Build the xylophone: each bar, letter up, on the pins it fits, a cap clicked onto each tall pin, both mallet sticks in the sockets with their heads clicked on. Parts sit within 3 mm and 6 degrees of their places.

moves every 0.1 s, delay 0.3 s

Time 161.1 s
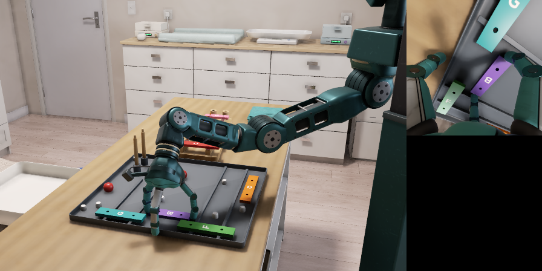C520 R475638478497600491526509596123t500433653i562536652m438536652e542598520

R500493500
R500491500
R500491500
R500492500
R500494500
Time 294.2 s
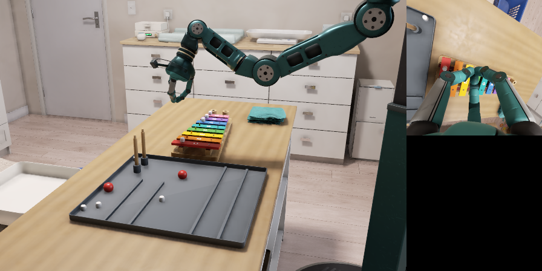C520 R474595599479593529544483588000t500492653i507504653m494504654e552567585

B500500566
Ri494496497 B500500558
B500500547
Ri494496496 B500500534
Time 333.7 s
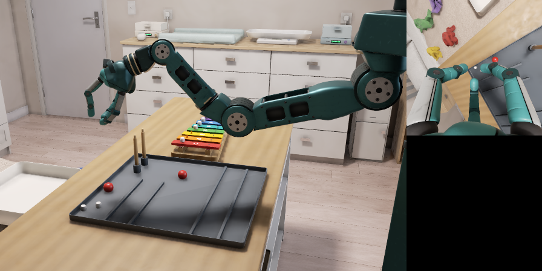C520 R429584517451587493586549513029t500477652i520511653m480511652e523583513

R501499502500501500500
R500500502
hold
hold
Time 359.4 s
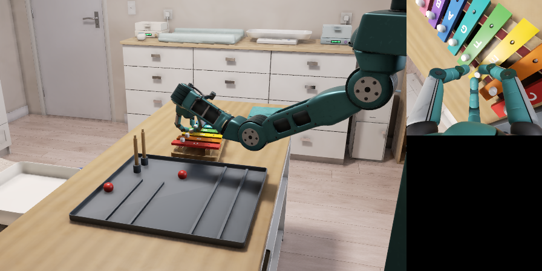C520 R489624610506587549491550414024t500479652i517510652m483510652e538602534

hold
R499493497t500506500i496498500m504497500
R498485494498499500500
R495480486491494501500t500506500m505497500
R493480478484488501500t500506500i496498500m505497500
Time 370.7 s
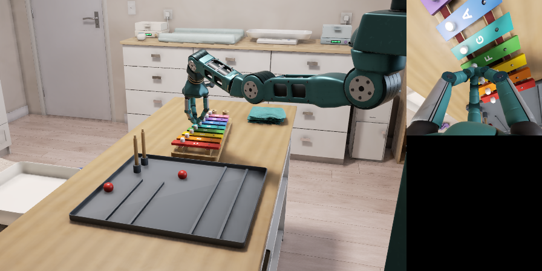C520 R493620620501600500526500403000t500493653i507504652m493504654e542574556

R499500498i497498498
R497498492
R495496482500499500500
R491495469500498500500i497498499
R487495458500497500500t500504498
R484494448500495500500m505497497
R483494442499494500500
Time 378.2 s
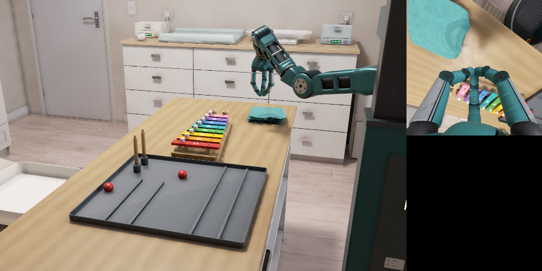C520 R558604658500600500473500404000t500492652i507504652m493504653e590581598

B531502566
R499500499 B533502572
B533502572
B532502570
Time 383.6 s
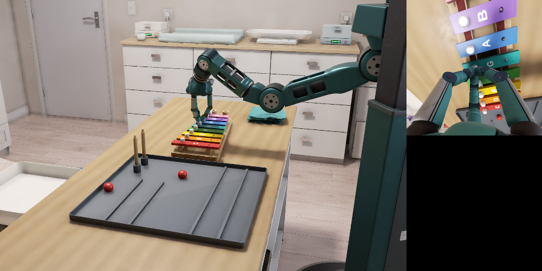C520 R496621632500600499550499413000t500493654i507504652m493504654e560593596

R504506513i487492492m517490489
R502508504t500514492i486492491m517490488
R501510500t500512494i489493493m515491491
R500511500t500506497i497498498m506496496
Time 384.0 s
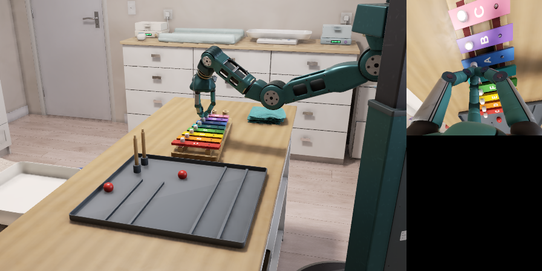C520 R499621641500600499550499413000t500494653i506504652m494504654e562592601

R500517500t500508496i493496496m510494494
R500523500t500510495i492495495m512493492
R501525500i490494495m514492492
R501527500t500511494m515491491
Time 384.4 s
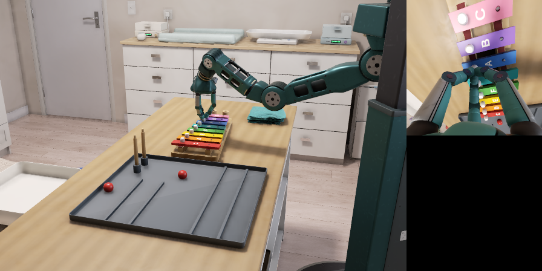C520 R500623642499600500550501413000t500494653i506504651m493504654e563593601

R501528500t500512494i488493494m516491490
hold
Ri489494495m515492491
Rt500509497i494496498m510494495
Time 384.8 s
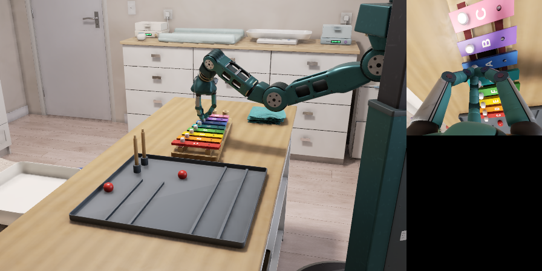C520 R500623642497600501550503413000t500494653i506504651m493504653e563594601

R500527500
R500521500t500508496i493496497m511494494
R501515500t500509495i492495496m512493493
R501509500t500510495i491495496m513492492
R501502500t500511494i490494494m514492491
R501497501t500512494i489493494m516491490
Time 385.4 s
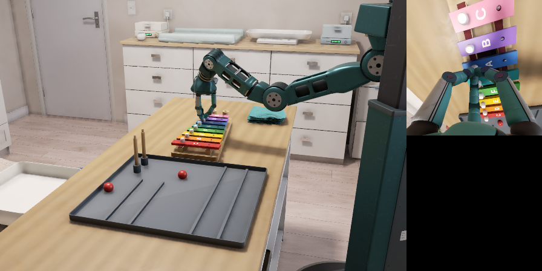C520 R499623642498600501550502413000t500494653i506504651m493504654e563594601

R502493503t500513493i487493492
R504492512t500514493m517490489
R507494521i487492492
R508499524t500514492i486492491m518490488
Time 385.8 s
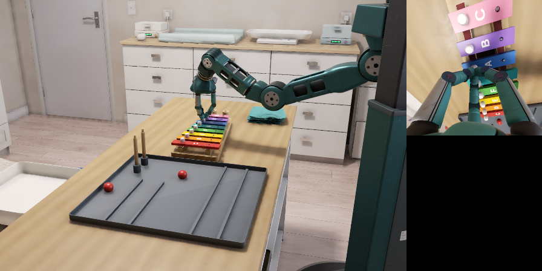C520 R500622642500600499550499413000t500494653i506504651m494504653e563593601

R507503522t500515491i485491490m519489487
R504506513t500516490i484491489m520488486
R502508505t500517490i483490488m521488485
R501510500t500515492i485491491m519489488
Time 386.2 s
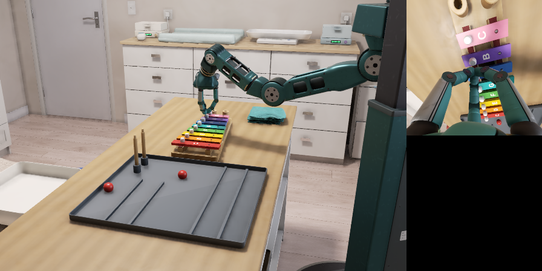C520 R503621650500600499550499413000t500494653i506504651m494504653e564590606

R500512500t500508496i494497497m510494494
R500517500m509495494
R501523500m510494494
R500525500
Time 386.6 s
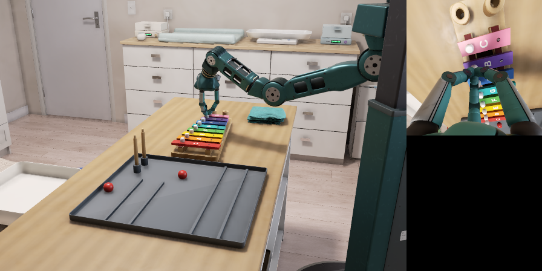C520 R503623653499600500550500413000t500494653i506503651m494503653e565591607

R500528500m510494495
hold
hold
R500522500
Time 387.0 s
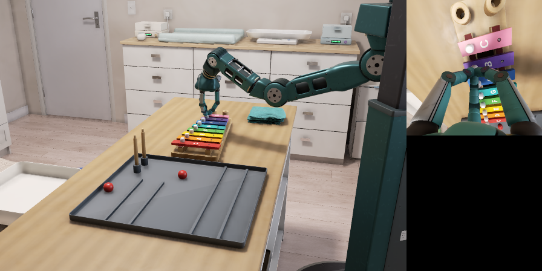C520 R503623653498600501550502413000t500494653i506504651m494504653e565592607

R500515500
R500509500
R500502500
R501497501i493496497
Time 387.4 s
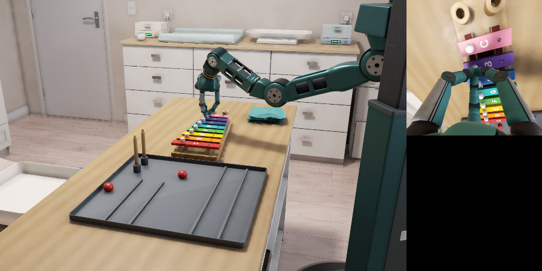C520 R503623653498600501550502413000t500494653i506504651m494504653e565592607

R501494503t500509496i492495496m512493493
R504492512t500510495i491495495m513493492
R508494521t500511494i490494494m514492491
R508498524t500512493i489493493m515491490
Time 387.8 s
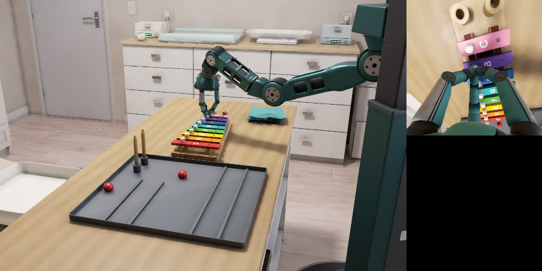C520 R503622653500600499550499413000t500493653i507504652m493504654e565591607

R507503522t500513493i488493493m516491490
R504506513t500514493i487492492m517490489
R501508504t500514492i486492491m518490488
R500510500t500512493i488493493m515491490
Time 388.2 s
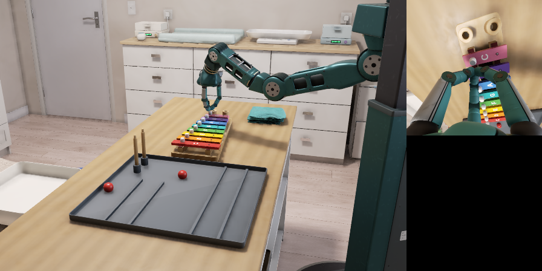C520 R506621661500600499550499413000t500494653i506504652m494504654e566587612

R500512500t500506497i497498498m506496496
R500518500t500508496i494497497m509495495
R500524500m510494495
R500527500
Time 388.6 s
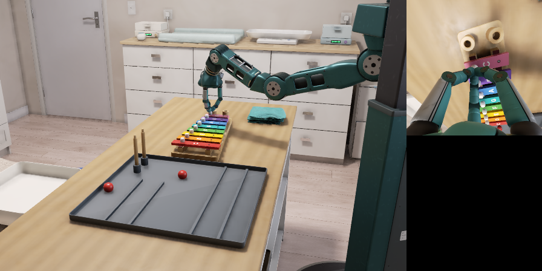C520 R507623664499600500550500413000t500494653i506504651m494504653e567587613

R501528500
R500529500
hold
R496505504499500499500
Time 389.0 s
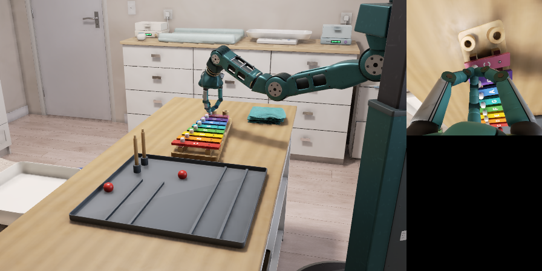C520 R507623663498600501550502413000t500494653i506504651m494504653e567588613

hold
R497506503500500500500i493496497m511494494
Rt500509496m511494494
hold
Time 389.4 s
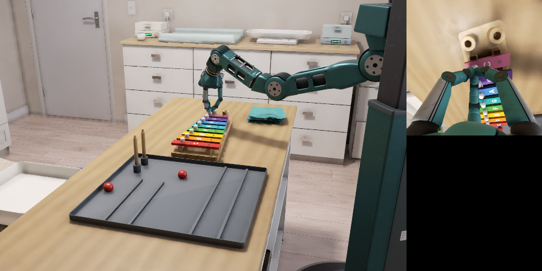C520 R506623664498600501550502413000t500493653i507504652m493504654e567588613

R500505500
R500502500t500507497i497498499m508496496
R500498500t500506497
R501493500t500505497m507496496
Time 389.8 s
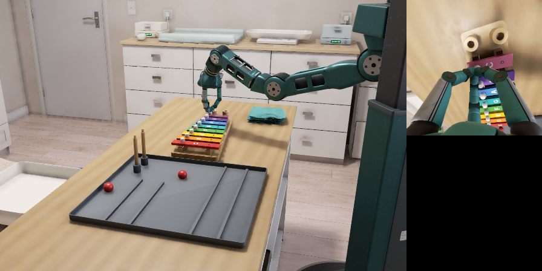C520 R506623664497600501550502413000t500493654i506504651m493504654e567588614

R501489500
R500489499
R500492499i497498498
R499496500
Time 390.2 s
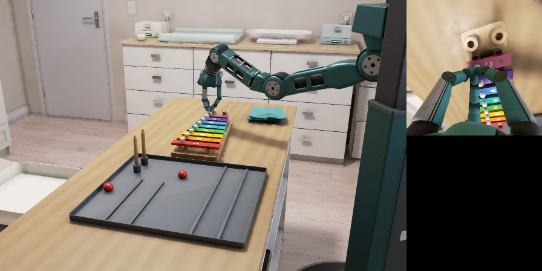C520 R506621665498600501550502413000t500493654i507504652m493504654e567587614

Rt500505497
R500499500m506496496
hold
hold
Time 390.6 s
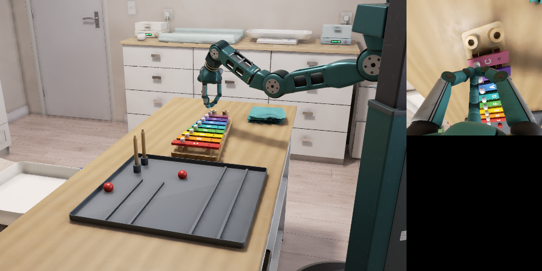C520 R506618664498600501550502413000t500493653i507504652m493504654e566585614

hold
R502504499500500499500
R504508498500500498500
R503507498t500504497
R501504499m506497496
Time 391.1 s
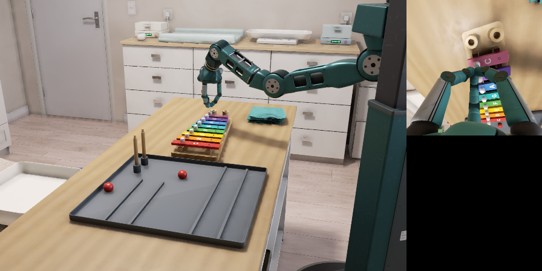C520 R506618664498600501550502413000t500493653i507504652m493504654e566585614

hold
R501501500
R501500500
hold
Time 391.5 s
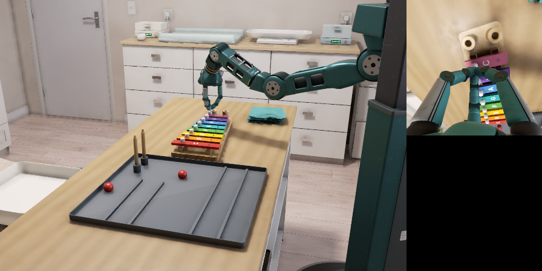C520 R507620664500600501550501413000t500492653i507504652m493504653e567587613

hold
R500502500499500499500
R500504500m505497497
R500505500
R501506500
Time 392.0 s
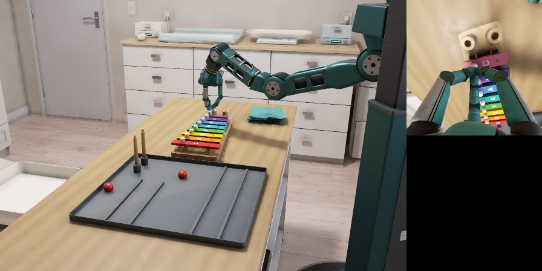C520 R507621664500600501550501413000t500492652i507504652m493504653e567587613

R500508500
R500510500t500505498
R501515501
R501520501t500508497i494496497m509495496
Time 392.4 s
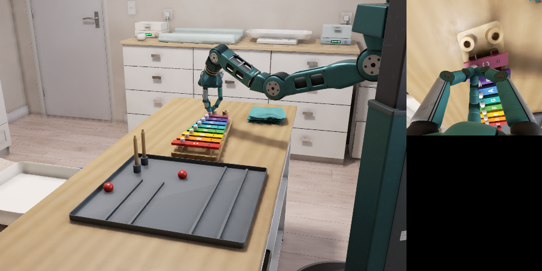C520 R507623664501600500550499413000t500492652i507504652m493504653e567587613

R500523501
R500526501t500508497
hold
Rt500509497m510494496
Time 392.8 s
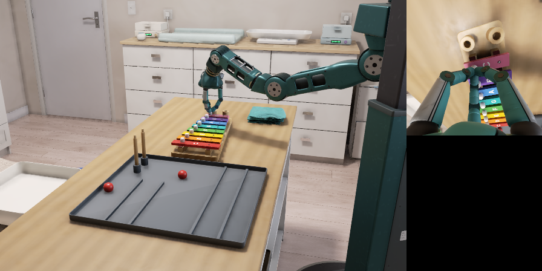C520 R507623663499600501550502413000t500493652i507504652m493504652e567588613

Rt500508497
Rt500509497i493496497
R501526501
R500521501
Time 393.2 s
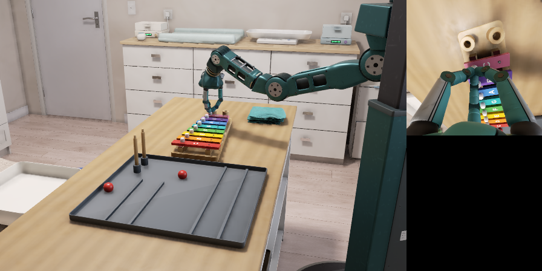C520 R507623663498600502550502413000t500493653i507504652m493504653e567588613

R500515501
R500508501
R501502501
R501498500
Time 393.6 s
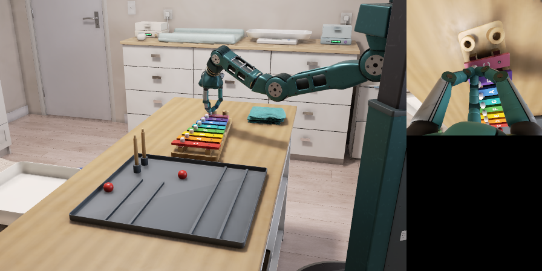C520 R507623664498600501550502413000t500494653i507504652m493504653e567588613

R501495500i493496496
R500493500
R500494500t500508496m510494494
Rt500509495i492495495m511494493
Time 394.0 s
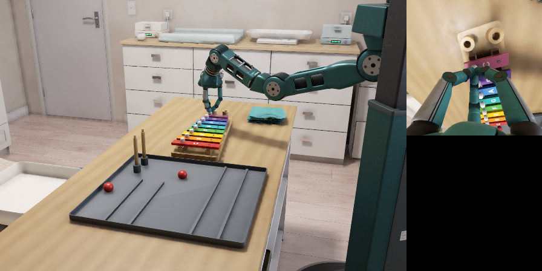C520 R507623664500600500550500413000t500494654i507504652m493504654e567587613

Ri491495495m512493493
Rt500511494i490494494m513492492
Rt500512493i488493492m516491490
Rt500510494i490494494m513493492
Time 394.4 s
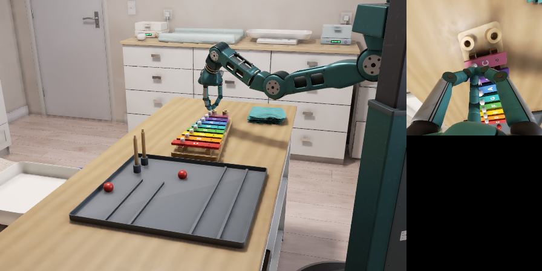C520 R507620664500600500550500413000t500494654i507504652m494504654e567586614

R500500500t500505497i496498498m506496496
Ri497498498
Rt500505497
R501499501t500505497m506497496
R503494503500501500500t500500498i500500499m501499498
R506488507t500491499i507504500m493504499
R510481514500502500500t500485499i511507500m487507499
R514474519500503500500i511506501m488507500
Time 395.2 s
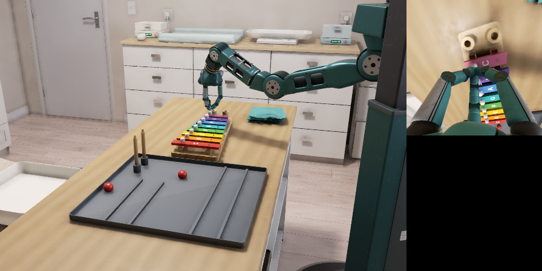C520 R507620664501600500550500413000t500493653i507504652m493504653e567586614

R518468524500505500500
R520466526500505500500
R519469524500504500500
R515475520500503500500
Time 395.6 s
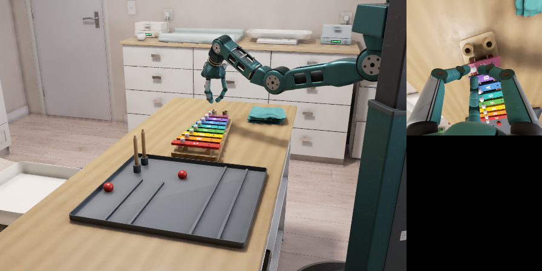C520 R511612669501600500547500412021t500480652i516509652m484509652e568581617

R510482514500503500500t500501501m501500500
R507489509
R503495504
R501498502
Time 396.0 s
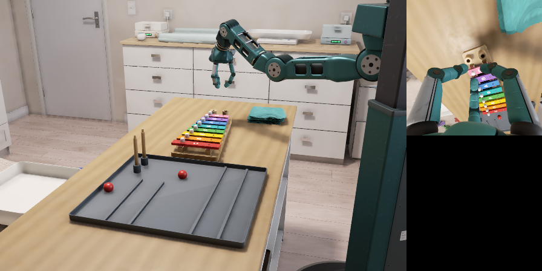C520 R519599679500600500542500409028t500478652i519511653m480511653e570571624

hold
R500500500
hold
B500500505
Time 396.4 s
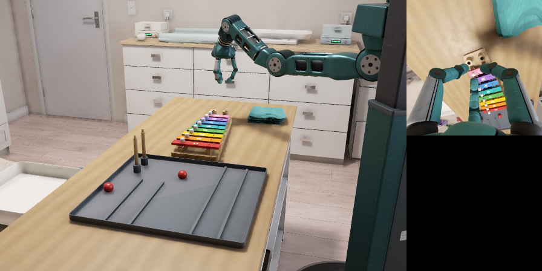C520 R521596682500600500540500408027t500479653i519511653m481511653e571568626

B500500513
B500500523
R499500499 B500500533
B500500542
R499500499 B500500549
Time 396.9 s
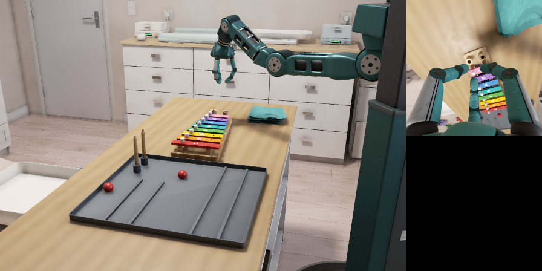C520 R519596680500600500542500409027t500479653i519511653m481511653e570568625

B500500556
R500500499 B500500562
B500500568
R500500499 B500500573
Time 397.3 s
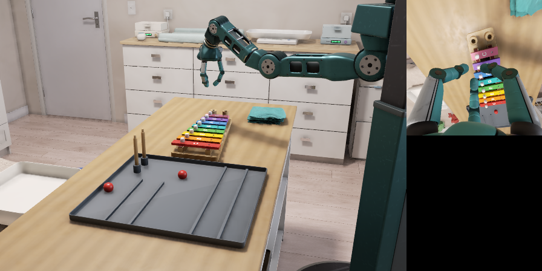C520 R504596665500600500552500415027t500479653i519511653m481511653e561568616

B500500578
B500500580
B500500581
B500500582
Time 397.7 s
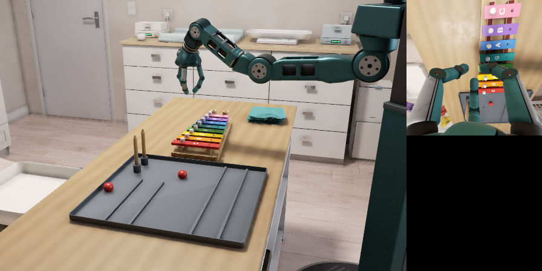C520 R483596635500600500568500427027t500479653i519511653m481511653e549569599

R500500500 B500500582
B500500580
B500500576
B500500573
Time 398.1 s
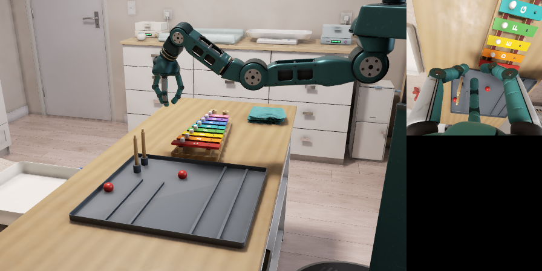C520 R467596595500600500584500446027t500479653i519511653m481511653e540569576

B500500568
B500500562
B500500555
B500500547
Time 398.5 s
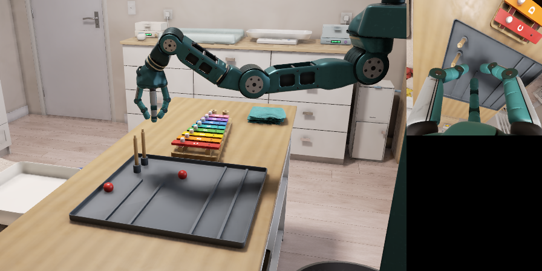C520 R461596554500600500594500466027t500479653i519511653m481511653e536568552

R500499501 B500500539
R500499502 B500500531
B500500522
B500500512
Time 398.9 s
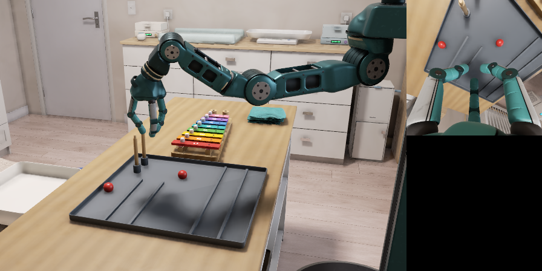C520 R462596524500600500599500483027t500479653i519511653m481511653e537569535

R500500502
hold
hold
hold
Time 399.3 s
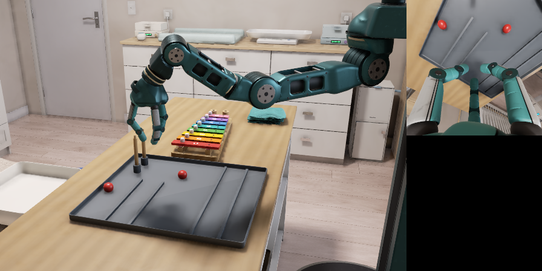C520 R464596512500600500600500490027t500479653i519511653m481511653e538568528

R500500499
hold
hold
hold
R496501509500501501500
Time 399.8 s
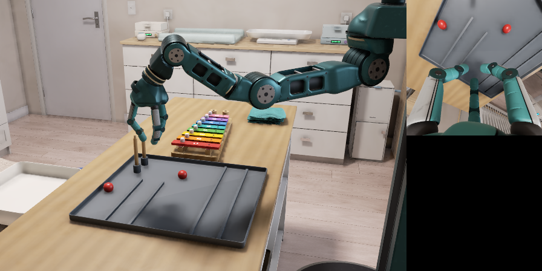C520 R464596512500600500599500490027t500479653i519511653m481511653e538569528

R491503520500502502500
R486505533500504504500
R481506544501506506500
R477507553502507507500
R475508556502508508500
